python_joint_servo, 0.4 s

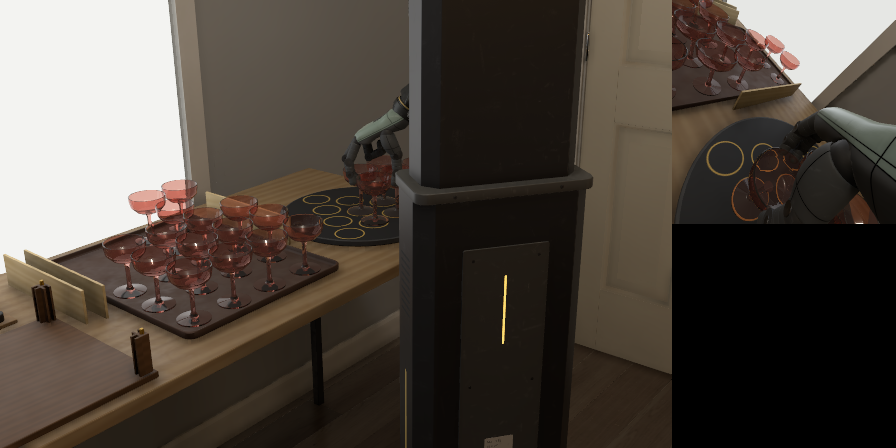R joints 15 22 97 37 -105 -60, 612 -12 906, 0 0 -100, 50 86 0, 76, tips 20 9 148, 31 104 150, 8 103 150, -14 51 68. Torso joints 651. Camera -1223 453 1509, 92 -19 -35, -21 -98 -3
arm.servo_j([0.259, 0.382, 1.698, 0.646, -1.824, -1.053])
arm.gripper.move(0.076)
arm.move_thumb(0.020, 0.009, 0.148)
arm.move_index(0.031, 0.104, 0.150)
arm.move_middle(0.008, 0.103, 0.150)
arm.move_ring(-0.014, 0.051, 0.068)
torso.move(0.651)

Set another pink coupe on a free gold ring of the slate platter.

arm.servo_j([0.259, 0.374, 1.690, 0.643, -1.810, -1.063])
arm.gripper.move(0.061)
arm.move_thumb(0.020, 0.021, 0.149)
arm.move_index(0.030, 0.098, 0.150)
arm.move_middle(0.008, 0.096, 0.149)
arm.move_ring(-0.013, 0.051, 0.068)
